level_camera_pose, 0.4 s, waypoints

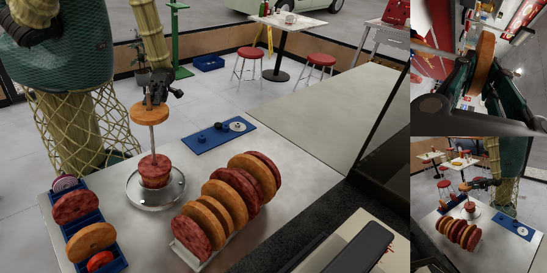R -141 422 699, -3 0 -100, 1 -100 0, 20. Camera 744, 3 60 80, 100 -5 0
R465606425497500400501400500020

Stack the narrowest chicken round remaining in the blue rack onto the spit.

R464637425497506400500400494013
